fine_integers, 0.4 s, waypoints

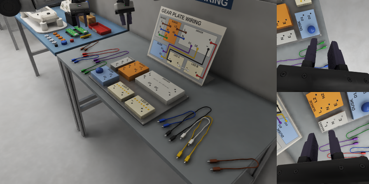R 10 -149 280, -34 -3 -94, -9 100 0, 25. L 19 88 301, -57 5 -82, 9 100 0, 26. Base. Camera -1115 191 714, 74 -26 -62, -35 -94 -1
957,-14895,28021,1224,-27901,162,2544,1920,8839,30135,-1119,-25309,-306,2565,0,0,0

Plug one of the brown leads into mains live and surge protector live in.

1012,-14911,28028,1228,-27902,179,2544,1982,8817,30146,-1117,-25305,-299,2564,6732,2276,-2288
